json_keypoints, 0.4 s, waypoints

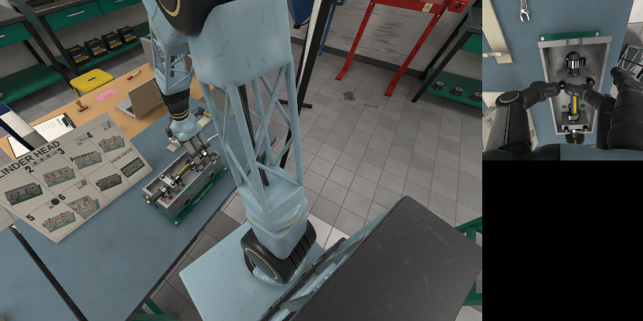R 547 -7 153, 0 0 -100, -98 -18 0, 6, tips 0 -16 158, 30 95 176, 0 13 160, -30 95 176. Base. Camera -1 158 780, 48 -37 -79, -61 -79 0
{"arm": {"points": [548.0, -7.7, 272.7, 560.0, -5.0, 152.7, 534.9, -9.6, 152.8], "thumb": [0.0, -15.8, 157.9], "index": [30.3, 95.2, 175.8], "middle": [0.0, 13.0, 160.2], "ring": [-30.3, 95.1, 175.8]}, "base": [0.0, 0.0, 0.000]}

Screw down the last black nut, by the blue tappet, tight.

{"arm": {"points": [549.0, -8.1, 272.6, 560.7, -2.3, 152.6, 535.8, -13.3, 152.7], "thumb": [0.0, -16.8, 157.8], "index": [30.3, 94.9, 175.9], "middle": [0.0, 14.1, 160.2], "ring": [-30.3, 94.9, 175.9]}}
